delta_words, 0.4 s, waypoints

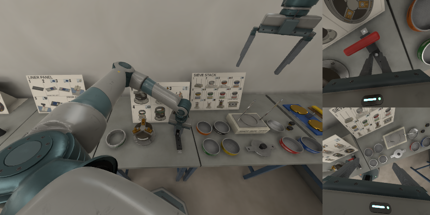R 403 208 435, 0 100 0, 87 0 -49, 128. L 109 648 374, 0 100 0, 95 0 -32, 25. Base. Camera 681, 0 72 69, 100 0 0

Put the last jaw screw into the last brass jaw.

R right 0 tipaway 0 L near 1 tipaway 0 close 25 B500500500
